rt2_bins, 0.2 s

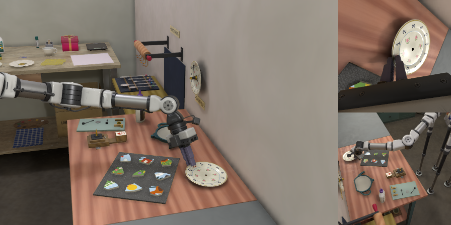R 941 -63 29, 25 -42 -87, 47 -73 49, 7. Base. Camera 549 -1207 744, 24 89 -39, 97 -26 1

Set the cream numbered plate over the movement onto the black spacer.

0 128 129 137 104 113 130 255 128 128 128
